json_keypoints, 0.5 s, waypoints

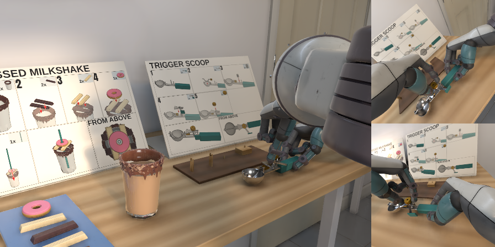R 679 133 18, 9 69 -71, 99 -13 0, 9, tips 24 37 153, 25 78 155, 9 55 78. L 685 215 64, 4 -2 -100, -90 43 -4, 0, tips 4 -45 154, 40 -72 155, 9 -56 87. Camera 223 967 396, 70 -66 -29, -68 -73 2
{"right": {"points": [668.2, 49.4, 103.5, 664.7, 134.7, 17.9, 693.7, 130.8, 17.9], "thumb": [23.9, 36.9, 153.0], "index": [24.6, 77.5, 155.2], "middle": [9.2, 55.4, 78.3]}, "left": {"points": [680.4, 217.0, 183.8, 675.9, 219.2, 63.5, 693.8, 210.5, 64.3], "thumb": [4.3, -44.6, 153.7], "index": [39.9, -71.6, 155.2], "middle": [8.9, -55.7, 86.7]}}

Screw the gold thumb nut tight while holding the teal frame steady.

{"right": {"points": [669.2, 50.4, 96.1, 669.3, 134.0, 9.4, 689.2, 131.3, 9.2], "thumb": [20.9, 48.9, 150.0], "index": [25.3, 64.5, 150.9], "middle": [9.2, 54.7, 78.9]}, "left": {"points": [680.5, 216.0, 182.8, 671.8, 221.2, 62.3, 700.0, 207.6, 63.7], "thumb": [23.8, -37.7, 152.8], "index": [23.3, -79.7, 155.3], "middle": [8.8, -55.8, 85.4]}}
